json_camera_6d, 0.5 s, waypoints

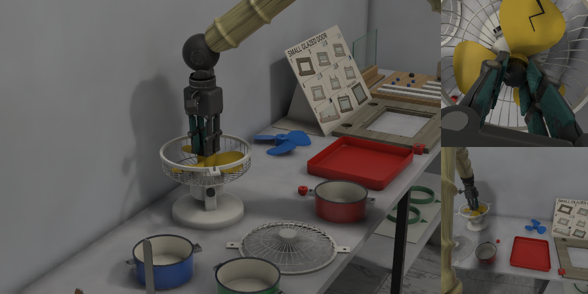R -36 -4 1682, 4 92 39, -80 -21 56, 26. Camera 822, -2 -92 -38
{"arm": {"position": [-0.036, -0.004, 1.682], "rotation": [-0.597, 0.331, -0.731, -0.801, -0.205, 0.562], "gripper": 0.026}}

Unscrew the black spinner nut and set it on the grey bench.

{"arm": {"position": [-0.036, -0.010, 1.679], "rotation": [-0.760, 0.272, -0.590, -0.649, -0.272, 0.710], "gripper": 0.016}}
